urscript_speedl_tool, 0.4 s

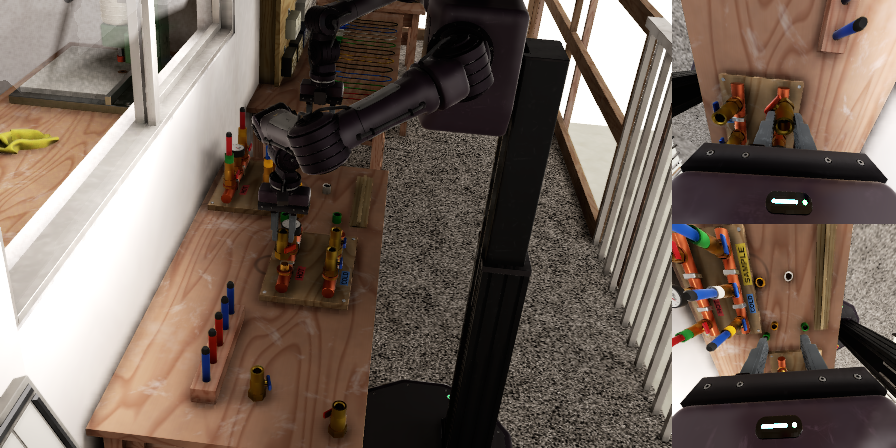R 8 842 1920, 0 100 0, 100 0 -10, 46. L -63 928 1489, 0 100 0, -100 0 9, 26. Base. Camera 1097, 3 51 86, 100 -6 0

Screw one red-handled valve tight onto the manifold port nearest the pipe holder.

speedl(in_tool([0.001, 0.000, 0.000, 0.00, 0.00, 0.00]), a=5) # right
rq_move(148) # right
speedl(in_tool([-0.063, -0.008, -0.010, 0.00, 0.00, -1.29]), a=5) # left
rq_move(255) # left
set_base([0.000, 0.000, 0.000])
